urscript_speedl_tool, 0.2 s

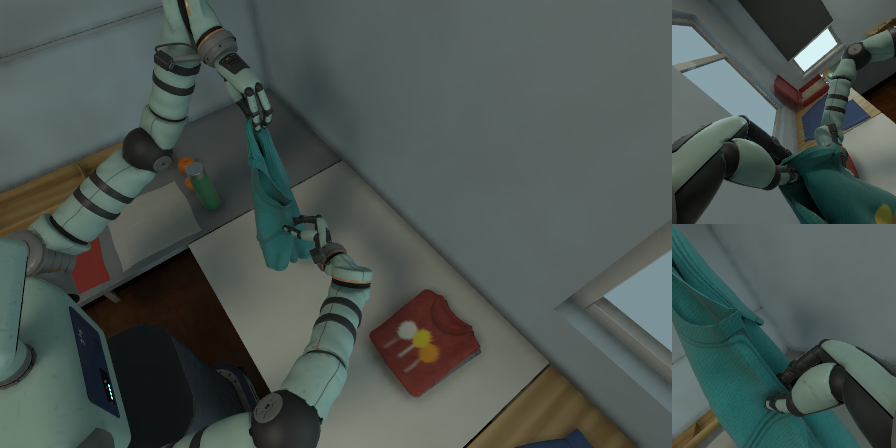R -121 652 441, -92 20 33, 34 0 94, 0, tips 12 30 106, 19 42 105, 3 42 106. L -151 417 495, 15 96 -23, -77 26 59, 0, tips 11 -35 105, 17 -44 106, 3 -44 106. Base. Camera 980, -2 83 56, 100 3 0

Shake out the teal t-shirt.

speedl(in_tool([0.000, 0.000, 0.000, 0.00, 0.00, 0.00]), a=5) # right
rq_move(255) # right
set_thumb([0.003, 0.018, -0.011]) # right
set_index([-0.002, -0.006, -0.001]) # right
set_middle([0.000, 0.000, -0.002]) # right
speedl(in_tool([0.000, 0.000, 0.000, 0.00, 0.00, 0.00]), a=5) # left
rq_move(255) # left
set_thumb([0.000, 0.000, 0.000]) # left
set_index([0.000, 0.000, 0.000]) # left
set_middle([0.000, 0.000, 0.000]) # left
set_base([0.000, 0.000, 0.00])
